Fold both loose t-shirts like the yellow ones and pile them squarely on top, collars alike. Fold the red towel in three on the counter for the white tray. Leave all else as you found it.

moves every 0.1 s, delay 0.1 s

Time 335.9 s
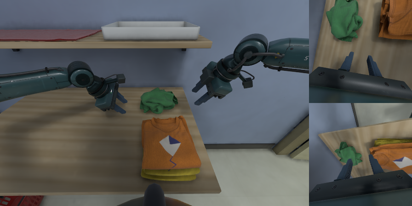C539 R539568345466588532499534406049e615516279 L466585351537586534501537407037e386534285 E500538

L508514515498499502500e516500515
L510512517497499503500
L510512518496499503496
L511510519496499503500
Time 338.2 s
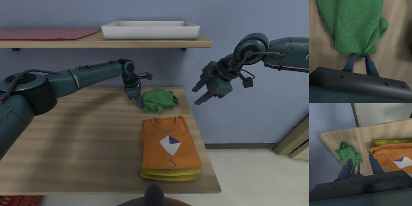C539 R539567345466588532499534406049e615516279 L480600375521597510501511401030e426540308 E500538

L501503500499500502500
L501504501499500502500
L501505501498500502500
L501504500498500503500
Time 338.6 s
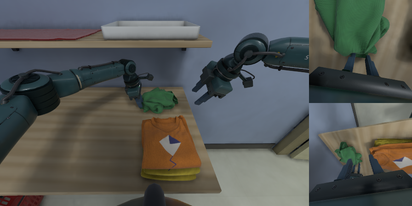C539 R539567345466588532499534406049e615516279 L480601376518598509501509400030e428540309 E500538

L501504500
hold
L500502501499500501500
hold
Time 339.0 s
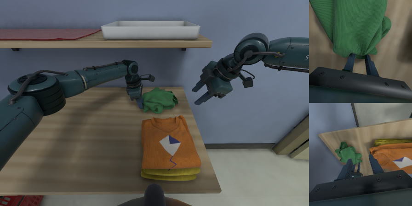C539 R539567345466588532499534406049e615516279 L481602376516598508501508400030e431541309 E500538

hold
hold
hold
L500501500
L500502500
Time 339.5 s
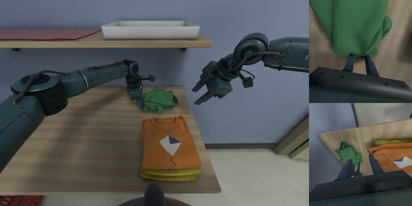C539 R539567345466588532499534406049e615516279 L481603376515599507501507400030e432541309 E500538

L500504500
L500504500
L500504500
L500503500
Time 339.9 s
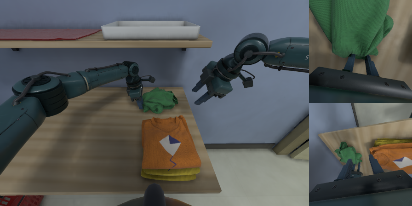C539 R539567345466588532499534406049e615516279 L481604376515599507501507400030e432541309 E500538

L500503500
L500504500
hold
L500504500500500500494
hold
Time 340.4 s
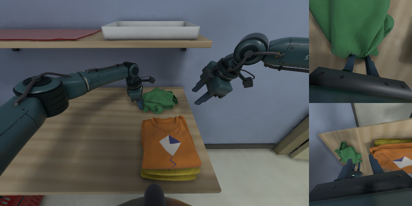C539 R539567345466588532499534406049e615516279 L481605376515599507501507400030e432542310 E500538

L500504501500500500490
hold
L500503501501499500510
hold
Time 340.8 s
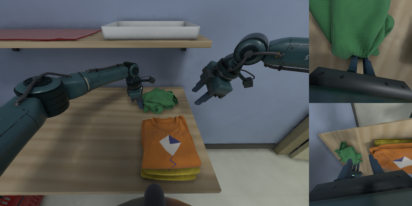C539 R539567345466588532499534406049e615516279 L481605376515599507501507400016e432542310 E500538

L500504500500500500500
L500504499
L500504499500500500494
hold
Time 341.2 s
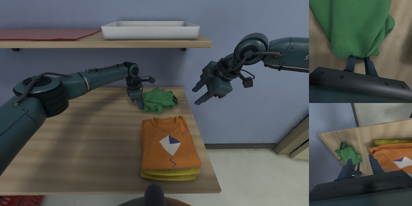C539 R539567345466588532499534406049e615516279 L481605376515599507502507400026e432542310 E500538

L500504500
hold
L499503501500500500496
hold
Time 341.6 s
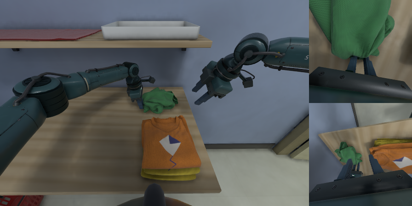C539 R539567345466588532499534406049e615516279 L481605376515599507502507400016e432542310 E500538

L500504502500500500495
hold
L500503502
hold
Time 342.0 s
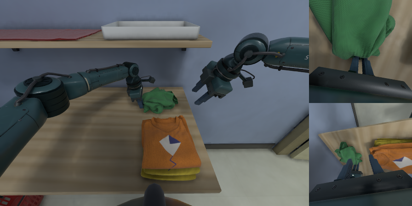C539 R539567345466588532499534406049e615516279 L481605377515599507502507400011e432542310 E500538

L500504501500500500497
hold
L499504501500500500497
L499504502
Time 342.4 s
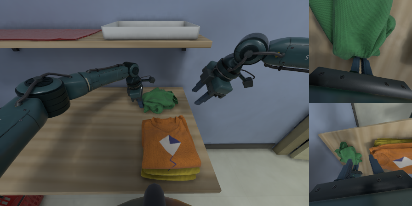C539 R539567345466588532499534406049e615516279 L481605377515599507502507400004e433542310 E500538

hold
L500503502
hold
L500504501500500500490
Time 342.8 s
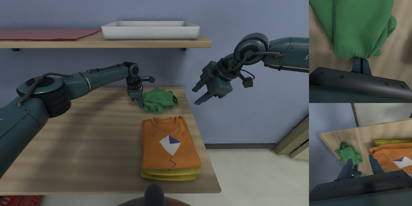C539 R539567345466588532499534406049e615516279 L481605377515599507502507400003e433542310 E500538

hold
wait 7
L498501500501501499500
L495499500502501497500
L492495500504501495500
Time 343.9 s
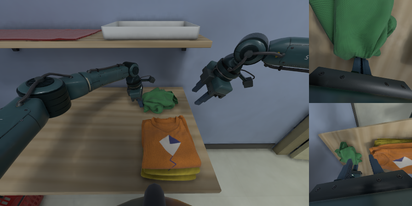C539 R539567345466588532499534406049e615516279 L481605377516598508501508400003e433542310 E500538

L490491500505501494500
L488489500506501493500
L485490499506501494500
L482492499505501495500
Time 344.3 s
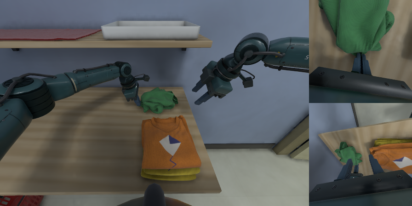C539 R539567345466588532499534406049e615516279 L477602377524596514501515401003e422542307 E500538

L482493499504501495500
L481495500504501496500
L480494500505501497500e477496490
L480494499505500497500
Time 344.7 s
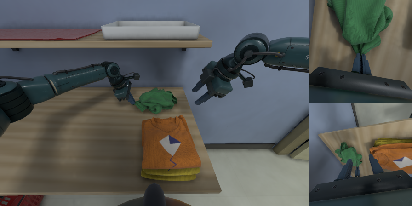C539 R539567345466588532499534406049e615516279 L469599377531593521500522402003e410542303 E500538

L481494499505500497500
L481496499505501498500
L481495499505501499500
L481495499504500499500
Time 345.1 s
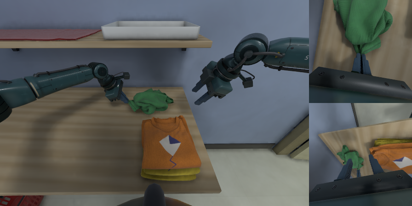C539 R539567345466588532499534406049e615516279 L460597376534590528501529404003e401541298 E500538

L480495499504500498500
L480495499505501499500
L481495498505501499500
L483496499504500499500
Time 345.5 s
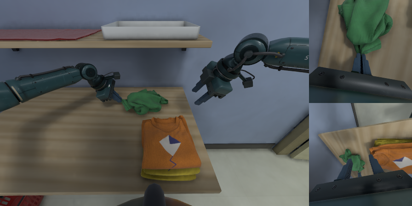C539 R539567345466588532499534406049e615516279 L452594376536587533501535406003e394542293 E500538

L485497499503500499500
L488498499502500500500
L492498499502500500500
L496499500
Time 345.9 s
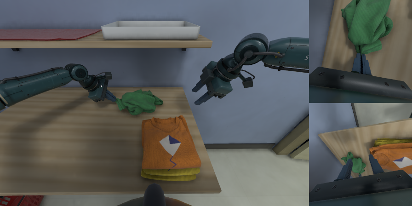C539 R539567345466588532499534406049e615516279 L446593375537585537501540408003e389542289 E500538

hold
hold
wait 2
B499500500
B498503500
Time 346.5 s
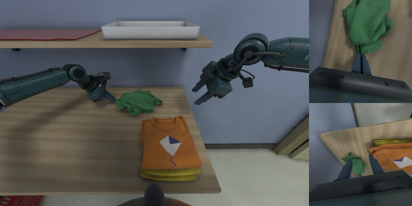C539 R539567345466588532499534406049e615516279 L445593375537585538501541409003e389543288 E500538

B496507500
B494511500
B492514500
B490517500
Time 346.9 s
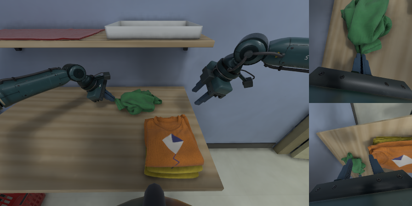C539 R539567345466588532499534406049e616516279 L445593375537585538501541409003e389543289 E500538

B488521501
B486524501
B484527501
B483530500
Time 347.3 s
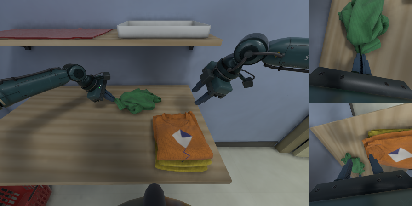C539 R539567345466588532499534406049e617516280 L445593375537585538501541409003e390543289 E500538

B482532500
B481534500
B480536501
B479537501
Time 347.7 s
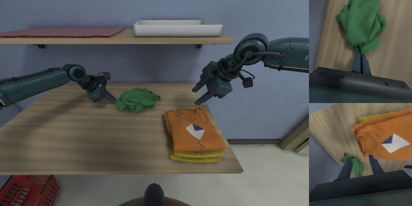C539 R539567345466588532499534406049e617516280 L445593375537585538501541409003e390543289 E500538

B478538501
B477539500
B477539500
B477540501
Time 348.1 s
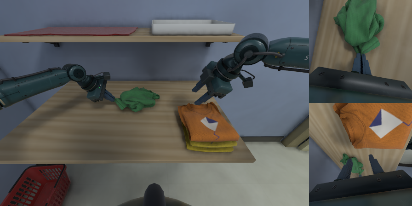C539 R539567345466588532499534406049e617516280 L444593375537585538501541409003e391543289 E500538

B478539501
B478539501
B479537500
B480535500
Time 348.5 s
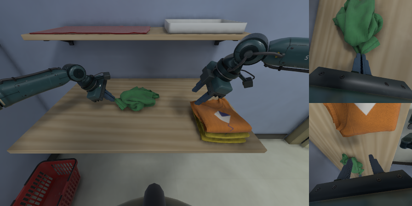C539 R539567345466588532499534406049e617516280 L445593375537585538501541409003e391543289 E500538

B480534500
B481533501
B483530501
B485527501
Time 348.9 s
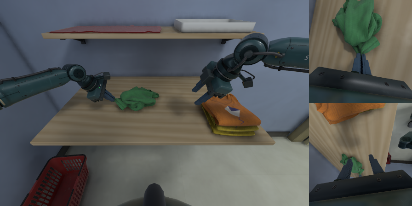C539 R539567345466588532499534406049e617516280 L445593375537585538501541409003e390543289 E500538

B486524500
B488521500
B490518500
B492515500
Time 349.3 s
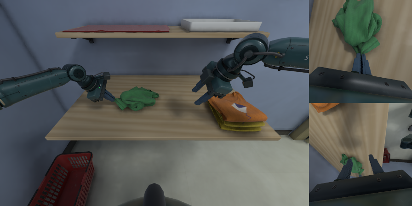C539 R539567345466588532499534406049e616516279 L445593375537585538501541409003e390543289 E500538

B494511500
B496507501
hold
hold
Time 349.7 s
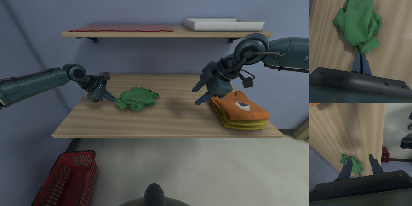C539 R539567345466588532499534406049e615516279 L445593375537585538501541409003e389543288 E500538

hold
hold
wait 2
R500497500 L500497500
R500491500e500491500 L500491500e500491500
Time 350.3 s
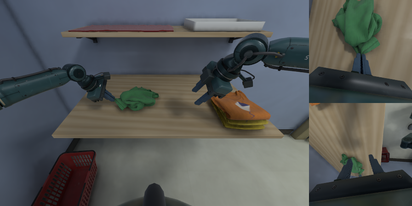C539 R539567345466588532499534406049e615516279 L445593375537585538501541409003e389543288 E500538

R500484500e500483500 L500484500e500483500
R500479500e500479500 L500479500e500479500
R500475500e500478500 L500475500e500478500
R500473500e500477500 L500473500e500477500
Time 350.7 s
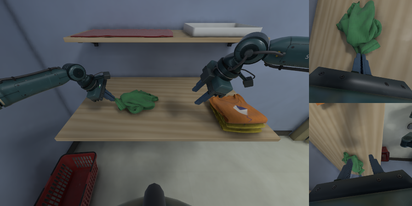C539 R539567345466588532499534406049e615517279 L445592375537585538501541409003e389543288 E500538

R500476500e500477500 L500475500e500477500
R500480500e500478500 L500479500e500478500
R500478500e500478500 L500479500e500478500
R500478500e500478500 L500478500e500478500
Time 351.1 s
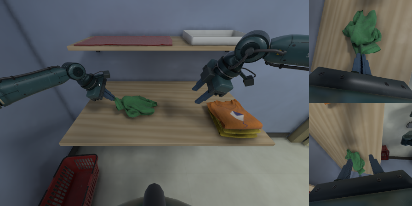C539 R539566345466588532499534406049e615517279 L445591375537585538501541409003e389543288 E500538

R500479500e500478500 L500479500e500479500
R500479500e500478500 L500479500e500478500
R500478500e500478500 L500478500e500478500
R500478500e500478500 L500478500e500478500
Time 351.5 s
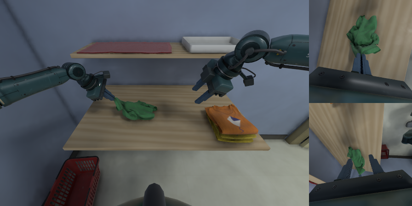C539 R539566345466588532499534406049e615517279 L445591375537585538501541409003e389543288 E500538

R500478500e500478500 L500478500e500478500
R500480500e500479500 L500480500e500478500
R500485500e500481500 L500484500e500481500
R500493500e500488500 L500492500e500489500
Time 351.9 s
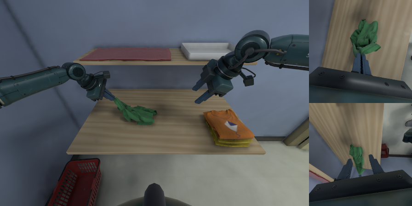C539 R539566345466588532499534406049e615516279 L445592375537585538501541409003e389543288 E500538

Re500496501
hold
R500499500
hold
hold
